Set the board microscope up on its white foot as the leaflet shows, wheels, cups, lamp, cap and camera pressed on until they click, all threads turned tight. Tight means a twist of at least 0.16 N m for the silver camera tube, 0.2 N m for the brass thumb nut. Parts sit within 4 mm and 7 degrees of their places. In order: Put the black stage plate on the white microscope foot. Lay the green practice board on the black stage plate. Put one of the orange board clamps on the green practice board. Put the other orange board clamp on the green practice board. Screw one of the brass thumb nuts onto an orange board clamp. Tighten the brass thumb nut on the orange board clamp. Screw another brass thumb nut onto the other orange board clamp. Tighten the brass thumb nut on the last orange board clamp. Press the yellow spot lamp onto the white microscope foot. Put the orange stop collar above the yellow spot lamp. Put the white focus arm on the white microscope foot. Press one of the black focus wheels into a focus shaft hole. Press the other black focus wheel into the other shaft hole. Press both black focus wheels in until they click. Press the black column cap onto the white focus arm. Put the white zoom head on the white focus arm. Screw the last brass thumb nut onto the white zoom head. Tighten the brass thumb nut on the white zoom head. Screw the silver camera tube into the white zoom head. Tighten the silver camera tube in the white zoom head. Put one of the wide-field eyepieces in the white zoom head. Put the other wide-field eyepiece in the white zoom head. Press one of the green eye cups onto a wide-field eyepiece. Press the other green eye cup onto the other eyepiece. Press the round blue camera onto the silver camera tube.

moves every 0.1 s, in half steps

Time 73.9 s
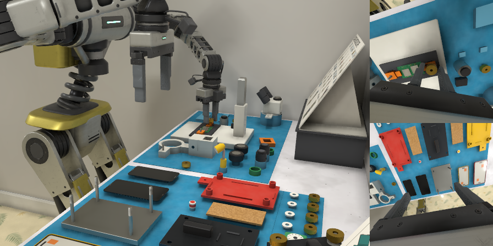C518 R484549448500600500465500406110e420513421 L524609598500600500569500572033e496527659

L500500502500384500500
L500500502500378500500
L500500500500378500500e500496502
L500500500500378500500
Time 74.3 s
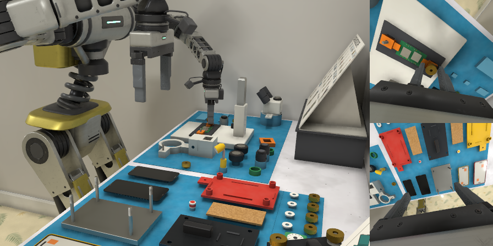C518 R484549448500600500465500406110e420513421 L524609599500600499491501600033e496527659

L500500500500378500500
L498500502500378500500
L498500500500378500500
L500500500500378500500
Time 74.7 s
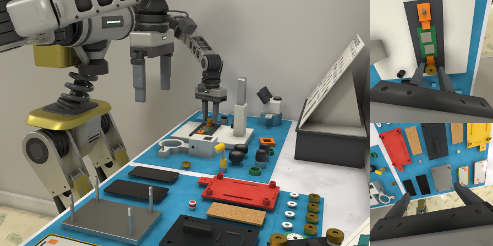C518 R484549448500600500465500406110e420513421 L524609599501600499417501555033e495528660

L500500500500378500500
L500500500500378502500
L500500500500378502500e502498498
L498500500500376500500
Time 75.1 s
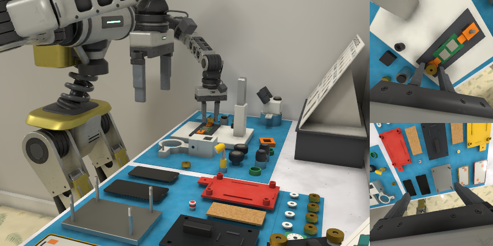C518 R484549448500600500465500406110e420513421 L524609599500600500402500481033e495528660

L498500498500376500500
L500500500500378500500
L500500500500378500500
L500500498500378500500
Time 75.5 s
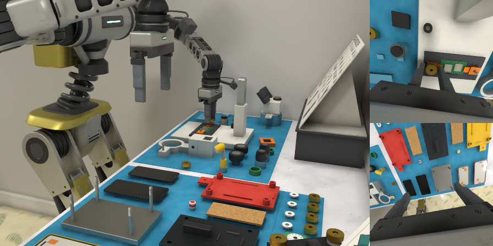C518 R484549448500600500465500406110e420513421 L524609599501600500464500407033e495529660

L500500498500378500500
L502500500500378500500
L500500500500378500500e502496500
L500500500500376500500
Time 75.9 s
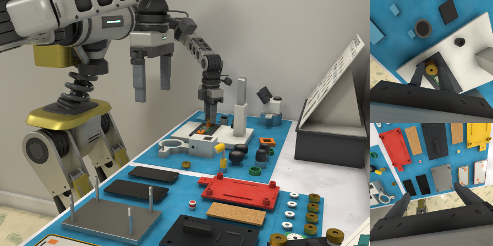C518 R484549448500600500465500406110e420513421 L524609598500600500550500413033e495529660

L500500498500376500500
L500500500500380500481
L502500500500418500500
L500500500500466500500
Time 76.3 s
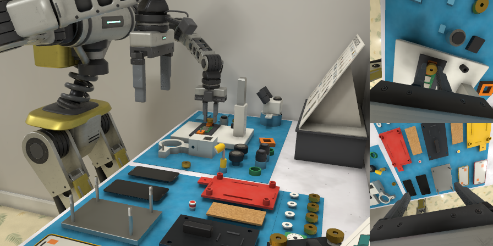C518 R484549448500600500465500406110e420513421 L524609598500600500597500475024e495530660

hold
L500500500500504500500
L500500502500540500500
L500500502500588500500
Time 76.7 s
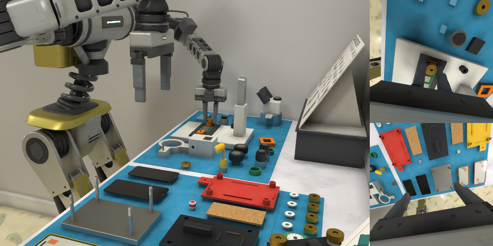C518 R484549448500600500465500406110e420513421 L524609598500600500594500467024e495530660

L500500502500614500500
L500500502500622500500
L500500502500622500500
L500500500500622500500
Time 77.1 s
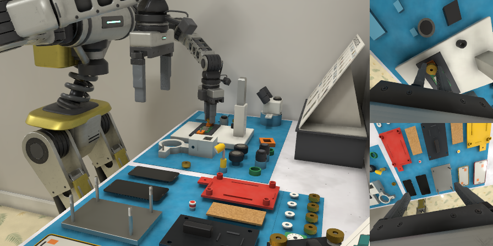C518 R484549448500600500465500406110e420513421 L524609598500600500536500407024e495529660

L500500500500622500500e504492499
L500500500500624500500
L500500500500624500500
L500500500500622500500
